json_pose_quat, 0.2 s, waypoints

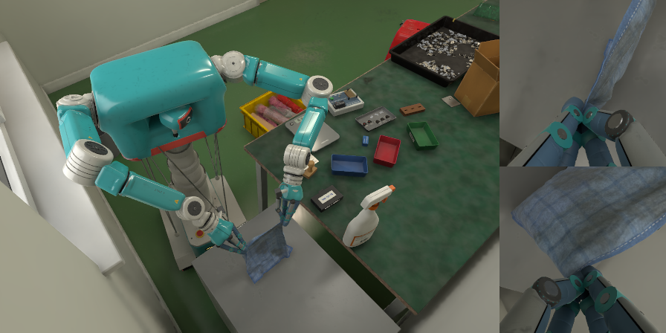R 600 55 827, 52 49 -70, 69 25 68, 0, tips 0 -2 123, 6 0 128, 0 4 127, -7 0 128. L 572 217 827, 51 -45 -73, -34 -89 31, 0, tips 0 4 124, 8 0 128, 0 -6 128, -5 0 127. Camera 1002 -49 1756, -58 22 -79, 41 91 -5
{"right": {"position": [0.600, 0.055, 0.827], "rotation": [0.100, 0.484, 0.785, 0.374], "gripper": 0.000, "thumb": [0.000, -0.002, 0.123], "index": [0.006, 0.000, 0.128], "middle": [0.000, 0.004, 0.127], "ring": [-0.007, 0.000, 0.128]}, "left": {"position": [0.572, 0.217, 0.827], "rotation": [0.206, 0.923, -0.119, 0.302], "gripper": 0.000, "thumb": [0.000, 0.004, 0.124], "index": [0.008, 0.000, 0.128], "middle": [0.000, -0.006, 0.128], "ring": [-0.005, 0.000, 0.127]}}

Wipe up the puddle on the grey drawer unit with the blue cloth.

{"right": {"position": [0.600, 0.054, 0.827], "rotation": [0.101, 0.483, 0.785, 0.374], "thumb": [0.000, 0.027, 0.099], "index": [-0.041, 0.000, 0.083], "middle": [0.000, -0.043, 0.083], "ring": [0.040, 0.000, 0.082]}, "left": {"thumb": [0.000, -0.027, 0.099], "index": [-0.044, 0.000, 0.083], "middle": [0.000, 0.043, 0.083], "ring": [0.043, 0.000, 0.083]}}
